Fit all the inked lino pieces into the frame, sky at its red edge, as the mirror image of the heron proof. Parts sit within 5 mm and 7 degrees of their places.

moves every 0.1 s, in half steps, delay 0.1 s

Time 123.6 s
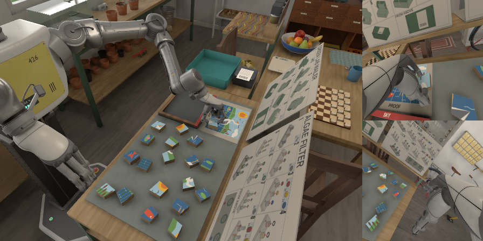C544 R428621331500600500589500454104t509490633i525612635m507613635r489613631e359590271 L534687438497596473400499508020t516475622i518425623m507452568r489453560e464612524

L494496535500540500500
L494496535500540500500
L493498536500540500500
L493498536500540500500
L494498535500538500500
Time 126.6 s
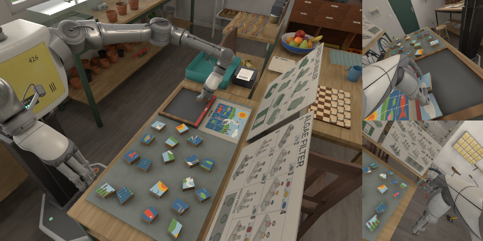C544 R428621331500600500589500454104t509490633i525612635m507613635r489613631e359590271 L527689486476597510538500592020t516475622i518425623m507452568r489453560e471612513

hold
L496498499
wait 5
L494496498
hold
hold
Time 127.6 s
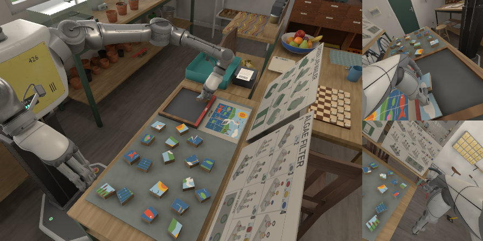C544 R428621331500600500589500454104t509490633i525612635m507613635r489613631e359590271 L526689486476597510538500592020t516475622i518425623m507452568r489453560e471612513

hold
L498498499502498501500
L501502496500494506500
L501506496501492508500
L500508497
L497508497
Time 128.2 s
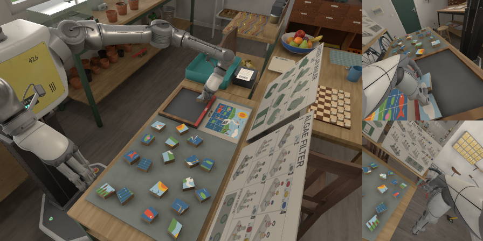C544 R428621331500600500589500454104t509490633i525612635m507613635r489613631e359590271 L527690486473596509535501594020t516475622i518425623m507452568r489453560e472614510

L497508500503500500500
L497508503505500497500
L499508502510500495500
L497506497515500492500
L496506492523500488500
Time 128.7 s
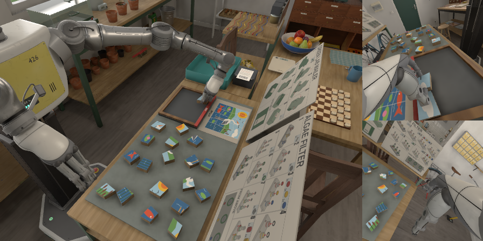C544 R428621331500600500589500454104t509490633i525612635m507613635r489613631e359590271 L527694486474595514535496594020t516475622i518425623m507452568r489453560e472615510

L496506489529500485500e497476516
L495506488530500483500e497472513
L495502490522500487500
hold
hold
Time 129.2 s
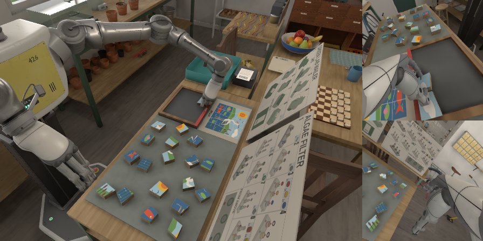C544 R428621331500600500589500454104t509490633i525612635m507613635r489613631e359590271 L528695485484593534533472590020t516475622i518425623m507452568r489453560e471609514

L497498500
Li501510497
L497498500t501495499i500505499
Lt500501500i501500500
L497496503i500499500
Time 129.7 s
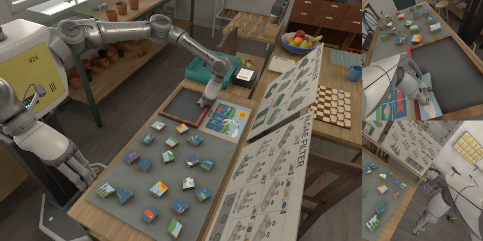C544 R428621331500600500589500454104t509490633i525612635m507613635r489613631e359590271 L528696485484592535533472590020t516475622i517425623m507452568r489453560e471609514

L499496504t500501500
L497492503t500501500i500499500
L497488500t500502500i500499500
L498478499t499506501i499494500m500501502r500501502
L497470497t499504500m500501506r500502505
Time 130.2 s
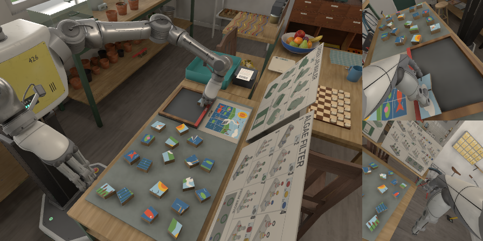C544 R428621331500600500589500454104t509490633i525612635m507613635r489613631e359590271 L528694486484592535533472590024t515478622i518423624m507452568r489453560e471608514

L491470495m500501509r500501506
L482478490497502500500m500501508r500501506
L467488477496504502500m500500506r500501505
L450494466495504503500m500500504r500502504
L435496453492504504500r500501503
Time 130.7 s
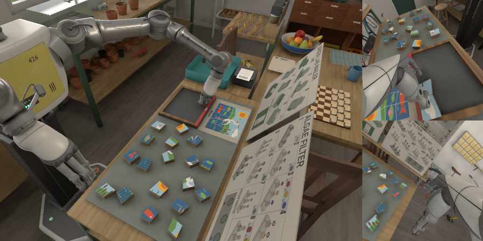C544 R428621331500600500589500454104t509490633i525612635m507613635r489613631e359590271 L524689483484593533535474590030t514481622i516417624m507453578r489456569e468605519

L425496444489506504500e485486524
L419498441488508505500e486486520
L417498440489506507500
L419502441489506507500
L419506441489506507500
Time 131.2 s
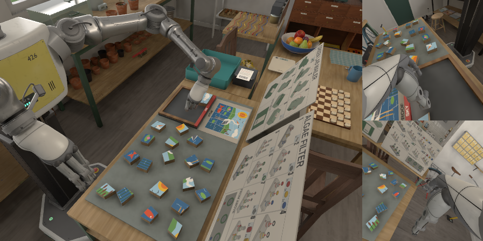C544 R428621331500600500589500454104t509490633i525612635m507613635r489613631e359590271 L504689468482595526540483590030t514481622i516417624m507453580r489456571e464602525

L420508440488506505500
L418512438489506507500
L420512440488508508500e504514495
L420510440488508508500e506512492
L429506448489506507500
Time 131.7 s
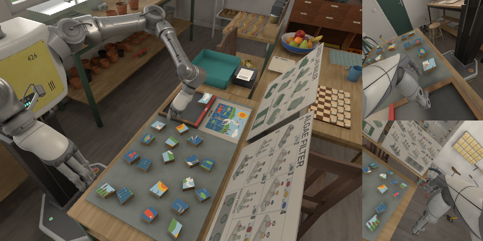C544 R428621331500600500589500454104t509490633i525612635m507613635r489613631e359591271 L484693452479596518547493588030t514481622i516417624m507453580r489456571e463604526

L440500457492504504500
L458500469495502503500
L474498481496502502500
L487498491
L493498496
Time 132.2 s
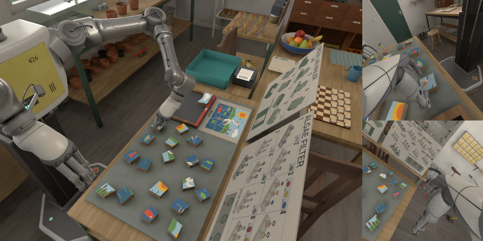C544 R428621331500600500589500454104t509490633i525612635m507613635r489613631e359591271 L472693443477596514550499587030t514481622i516417624m507453580r489456571e464606525

hold
hold
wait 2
L499498502
L500500503
hold
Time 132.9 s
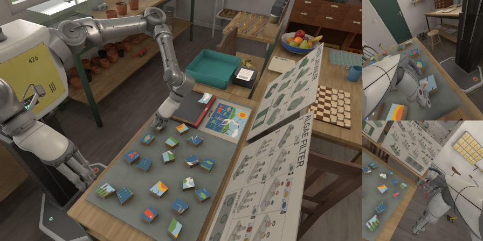C544 R428621331500600500589500454104t509490633i525612635m507613635r489613631e359591271 L472693443477596514550500587030t514481622i516417624m507453580r489456571e464606525

hold
L498498499
hold
L496500499t500502503i500498502
L492506501
L485514503499500502500
L485518503499498502500
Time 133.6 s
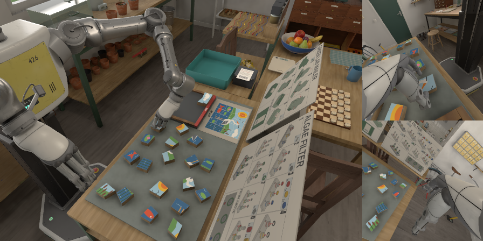C544 R428621331500600500589500454104t509490633i525612635m507613635r489613631e359591271 L471695444476596514550500587033t514483625i516415626m507453580r489456571e464607526

L485520503
L489520501
L494518500
L498512499
hold
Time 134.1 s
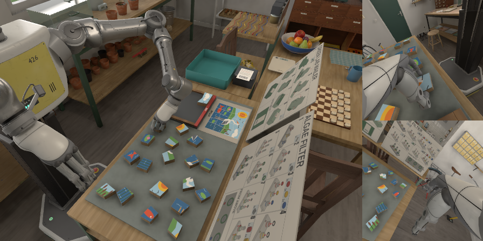C544 R428621331500600500589500454104t509490633i525612635m507613635r489613631e359591271 L469700444476596513549500587032t514483625i516415626m507453580r489456571e463610525

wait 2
Lt501498498i500502498
Lt501495498i500506498
Lt502492498i501509498
Lt502491499i501510500
Lt499502501i500502499
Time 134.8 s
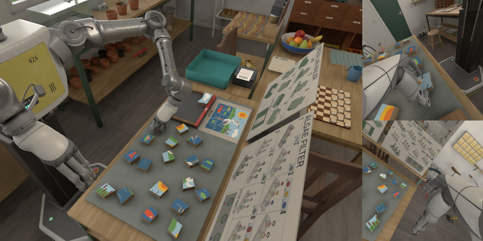C544 R428621331500600500589500454104t509490633i525612635m507613635r489613631e359591271 L469700444476596513549500587026t515479623i517420624m507453580r489456571e463610525

Lt500498501i501506498m500500498r500500499
Lt500492500i502510496m500500496r500500497
Lt501488498i502511496
Lt501488497i502511497m500500497r500500497
Lt501488496m500500497r500500497
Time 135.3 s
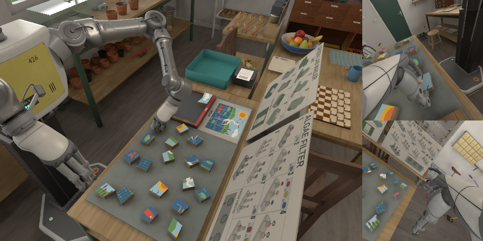C544 R428621331500600500589500454104t509490633i525612635m507613635r489613631e359591271 L469700444476596513549500587026t515480624i517422623m507453576r489456568e463610525

L497496500t501488496m500500497r500500497
L497492500t501489497i501511497m500500497r500499497
L497484500t501489498m500500497r500499497
L497466500
L500450500t501489498m500500497r500499497
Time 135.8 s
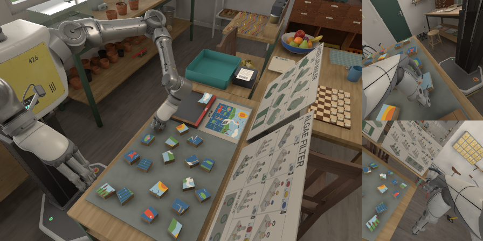C544 R428621331500600500589500454104t509490633i525612635m507613635r489613631e359591271 L469697444476596513549500587025t515479623i517422623m507453571r489455563e463608526

L502446501500496500500e499466504
L503454503500490500500
L509468508499480502500t501489498m500499498r500499499
L514480512499472502500
L517490514499466502500
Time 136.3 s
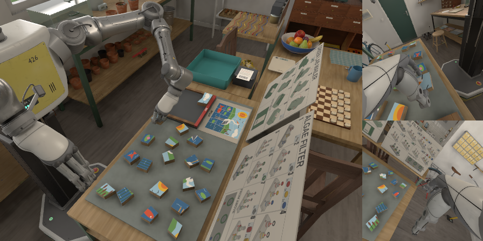C544 R428621331500600500589500454104t509490633i525612635m507613635r489613631e359591271 L471687445474596510540501592026t515479623i517422623m507453568r489454561e461601529

L518496516497462500500
L520498517497460500500
L518498516497460500500
L520498514497462500500
L518498516496462499500
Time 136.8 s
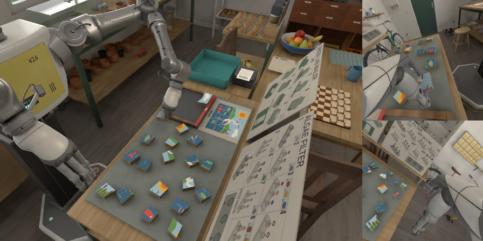C544 R428621331500600500589500454104t509490633i525612635m507613635r489613631e359591271 L477687449472596498504503600026t515479623i517422623m507452568r489454561e454595537

L518498516496460499500
L517498514496460499500
L518498516497462500500
L518498516498462499500
L518498516498460499500
